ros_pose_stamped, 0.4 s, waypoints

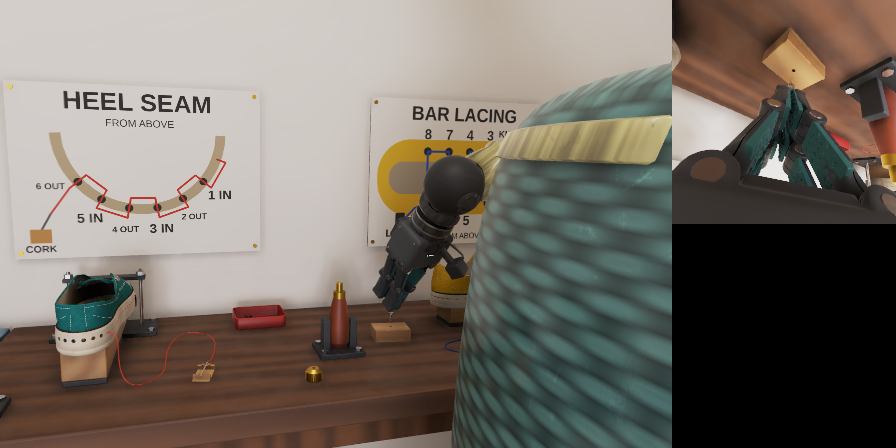R 624 -6 76, 53 20 -83, -37 93 -1, 2. Camera -180 319 315, 95 -27 -14, -27 -96 2
pose: {position: {x: 0.6243, y: -0.0062, z: 0.0764}, orientation: {x: -0.179, y: 0.939, z: 0.051, w: 0.290}}
gripper: {position: 0.0016}

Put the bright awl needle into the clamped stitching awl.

pose: {position: {x: 0.6047, y: 0.0476, z: 0.1313}, orientation: {x: -0.222, y: 0.930, z: 0.062, w: 0.286}}
gripper: {position: 0.0000}
